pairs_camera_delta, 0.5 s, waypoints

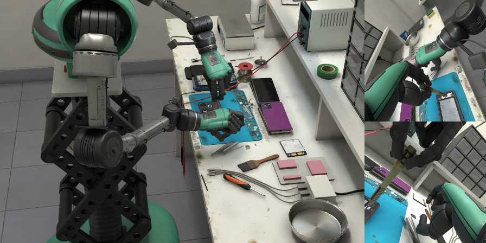R 162 36 1797, 62 59 52, 77 -57 -27, 16, tips 17 25 106, 17 68 107, 6 44 74, -10 41 66, -21 39 60. L 101 -80 1829, 11 81 58, -38 -50 78, 4, tips 14 -38 124, 24 -57 125, 6 -58 125, -10 -43 56, -22 -42 51. Base. Camera 1888, -1 -81 -58

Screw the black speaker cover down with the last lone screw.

R: position x=+0 y=+0 z=+0 thumb thumb_x=+0 thumb_y=-1 thumb_z=+1 index index_x=+0 index_y=+0 index_z=+0 middle middle_x=+0 middle_y=+0 middle_z=+0 ring ring_x=+0 ring_y=+0 ring_z=+0 little little_x=+0 little_y=+0 little_z=+0 | L: position x=+0 y=+1 z=+2 rotation rx=+0.1 ry=+8.3 rz=+6.2 grip=-4 thumb thumb_x=+1 thumb_y=-9 thumb_z=-3 index index_x=-2 index_y=+6 index_z=-2 middle middle_x=+0 middle_y=+4 middle_z=-2 ring ring_x=+0 ring_y=+0 ring_z=+0 little little_x=+0 little_y=+0 little_z=+0 | base forward=+0 left=+0 turn_left=+0.0
